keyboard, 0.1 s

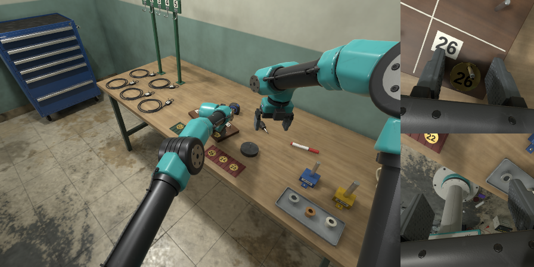R 257 481 577, 0 100 0, 100 0 -1, 94. L 99 729 827, 30 89 34, 74 0 -67, 52. Camera 768, 0 67 74, 100 0 0

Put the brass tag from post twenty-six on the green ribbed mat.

L> x20
